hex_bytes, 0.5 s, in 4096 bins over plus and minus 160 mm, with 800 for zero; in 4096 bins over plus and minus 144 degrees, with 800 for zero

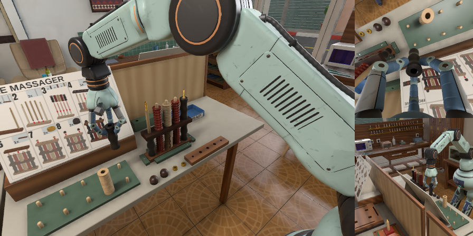R -232 345 497, 1 100 0, -97 1 26, 27, tips 0 -21 146, 19 11 146, -19 11 146. Base. Camera 1360, -1 53 85, 100 2 0

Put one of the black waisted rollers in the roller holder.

83582DB25800800800E8F8008008008008008007EF7FB812800800800
